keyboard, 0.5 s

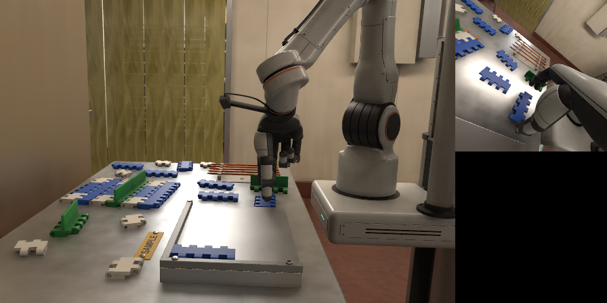R 99 264 967, 0 100 1, 9 -1 100, 114, tips 21 -2 177, 34 134 178, 9 134 178, -14 57 94, -30 55 84. Base. Camera 315, 0 19 98, 100 -2 0

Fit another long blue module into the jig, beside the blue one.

> d3 f30 s2
